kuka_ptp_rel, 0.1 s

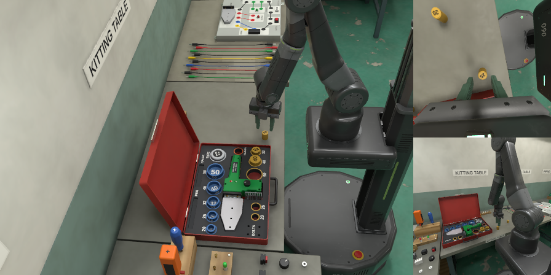R joints -13 32 128 -1 20 -65, 332 -6 66, 0 0 -100, -98 21 0, 41. Torso joints 435. Base. Camera 313 1118 1191, 15 -68 -72, -99 -12 -9

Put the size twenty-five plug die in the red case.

PTP_REL {A1 -0.07, A2 0.90, A3 0.15, A4 -0.03, A5 -1.05, A6 0.10}
